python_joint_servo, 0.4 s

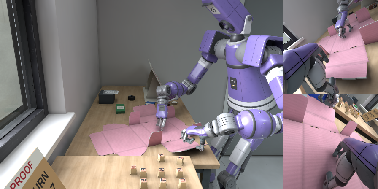R joints 38 22 -31 98 45 -69 -30, 451 -54 -1, 0 0 -100, 49 87 0, 29, tips 15 16 107, 16 78 107, 6 44 74, -10 40 66. L joints 26 48 -14 99 87 -56 -52, 442 224 46, 10 -23 -97, -54 81 -24, 30, tips 15 -16 107, 16 -78 108, 6 -44 74, -10 -40 66. Torso joints 469. Base. Camera 945 968 569, -32 -90 -31, -95 33 2
right.servo_j([0.670, 0.377, -0.534, 1.710, 0.794, -1.202, -0.531])
right.gripper.move(0.029)
right.move_thumb(0.015, 0.016, 0.107)
right.move_index(0.016, 0.078, 0.107)
right.move_middle(0.006, 0.044, 0.074)
right.move_ring(-0.010, 0.040, 0.066)
left.servo_j([0.453, 0.834, -0.242, 1.732, 1.520, -0.974, -0.908])
left.gripper.move(0.030)
left.move_thumb(0.015, -0.016, 0.107)
left.move_index(0.016, -0.078, 0.108)
left.move_middle(0.006, -0.044, 0.074)
left.move_ring(-0.010, -0.040, 0.066)
torso.move(0.469)
base.move(0.000, 0.000, 0.000)

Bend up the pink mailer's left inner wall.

right.servo_j([0.667, 0.374, -0.535, 1.700, 0.795, -1.193, -0.537])
right.gripper.move(0.030)
right.move_thumb(0.017, 0.015, 0.107)
right.move_index(0.016, 0.079, 0.108)
right.move_middle(0.006, 0.044, 0.075)
left.servo_j([0.509, 0.791, -0.275, 1.790, 1.526, -0.994, -0.828])
left.gripper.move(0.026)
left.move_thumb(0.019, -0.019, 0.105)
left.move_index(0.016, -0.077, 0.107)
